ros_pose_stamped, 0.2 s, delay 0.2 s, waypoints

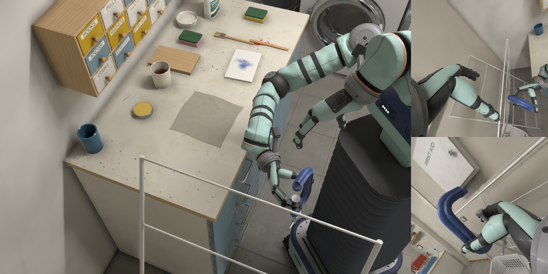R 442 118 344, -63 78 0, 78 63 1, 66, tips 12 -3 105, 17 76 105, 3 74 106. L 450 129 615, 0 0 -100, -100 0 0, 81, tips 13 10 103, 18 -89 104, 3 -89 105. Camera 808 528 1290, -17 -57 -80, -93 36 -5
right_pose: {position: {x: 0.4420, y: 0.1177, z: 0.3442}, orientation: {x: -0.304, y: -0.639, z: -0.308, w: 0.636}}
right_gripper: {position: 0.0658}
right_thumb: {thumb_x: 0.0121, thumb_y: -0.0033, thumb_z: 0.1050}
right_index: {index_x: 0.0166, index_y: 0.0760, index_z: 0.1049}
right_middle: {middle_x: 0.0033, middle_y: 0.0741, middle_z: 0.1057}
left_pose: {position: {x: 0.4504, y: 0.1289, z: 0.6154}, orientation: {x: 0.707, y: -0.707, z: 0.000, w: 0.001}}
left_gripper: {position: 0.0806}
left_thumb: {thumb_x: 0.0127, thumb_y: 0.0103, thumb_z: 0.1033}
left_index: {index_x: 0.0178, index_y: -0.0890, index_z: 0.1043}
left_middle: {middle_x: 0.0035, middle_y: -0.0895, middle_z: 0.1053}

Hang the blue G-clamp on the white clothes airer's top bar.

right_pose: {position: {x: 0.4467, y: 0.1223, z: 0.3456}, orientation: {x: -0.304, y: -0.640, z: -0.309, w: 0.635}}
right_gripper: {position: 0.0510}
right_thumb: {thumb_x: 0.0154, thumb_y: 0.0287, thumb_z: 0.1050}
right_index: {index_x: 0.0166, index_y: 0.0530, index_z: 0.1039}
right_middle: {middle_x: 0.0034, middle_y: 0.0711, middle_z: 0.1057}
left_pose: {position: {x: 0.4501, y: 0.1286, z: 0.6155}, orientation: {x: 0.707, y: -0.707, z: 0.000, w: 0.000}}
